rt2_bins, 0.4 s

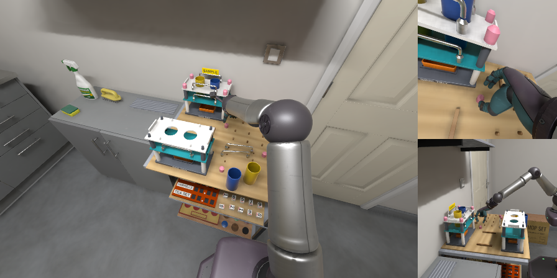R 707 274 916, 11 24 -97, 95 -30 3, 41, tips 15 19 124, 23 75 125, 6 75 125, -10 40 66, -22 39 60. Base. Camera 18 177 1517, 64 19 -75, 28 -96 0

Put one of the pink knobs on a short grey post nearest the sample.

0 128 127 115 119 131 171 146 128 128 128 128 128 128 128 128 128 128 128 128 128 128 128 128 128 128
